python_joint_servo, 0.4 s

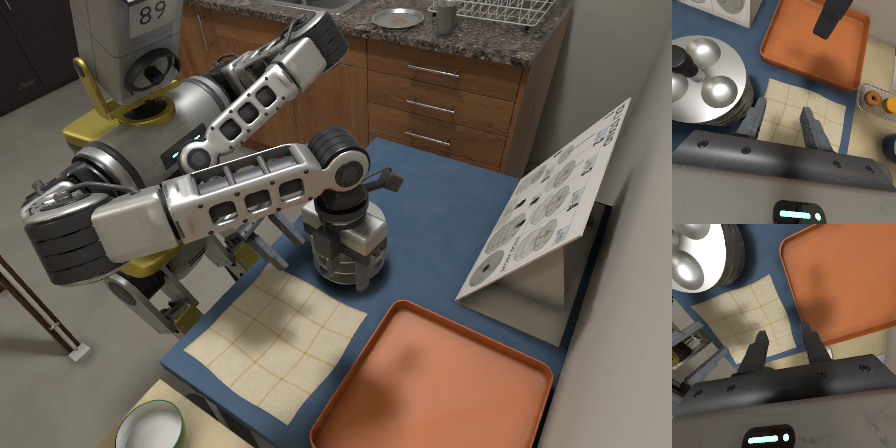R joints 119 22 -108 77 -63 90 154, 496 -101 1050, 1 0 -100, 97 -22 1, 46. L joints 120 -4 -98 114 -103 90 -61, 366 -73 1011, 66 3 -75, 3 -100 -1, 48. Torso joints 360. Base. Camera 707 -467 1569, -37 61 -70, 88 46 -7
right.servo_j([2.085, 0.380, -1.885, 1.350, -1.093, 1.575, 2.693])
right.gripper.move(0.046)
left.servo_j([2.086, -0.064, -1.711, 1.982, -1.800, 1.565, -1.062])
left.gripper.move(0.048)
torso.move(0.360)
base.move(0.000, 0.000, 0.000)

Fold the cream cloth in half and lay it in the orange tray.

base.move(0.009, -0.001, -0.039)
